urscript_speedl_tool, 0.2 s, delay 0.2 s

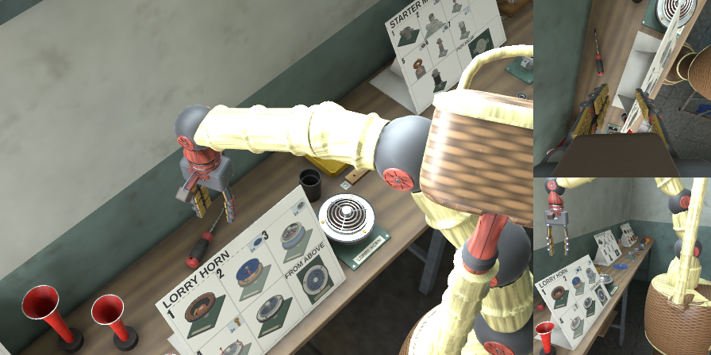R -195 1222 784, 0 100 0, 90 1 -43, 54. Base. Camera 1552, -6 82 58, 100 7 0

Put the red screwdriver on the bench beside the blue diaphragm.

speedl(in_tool([0.046, -0.157, 0.123, -0.01, 0.00, -0.02]), a=5)
rq_move(150)
set_base([0.000, 0.000, 0.00])
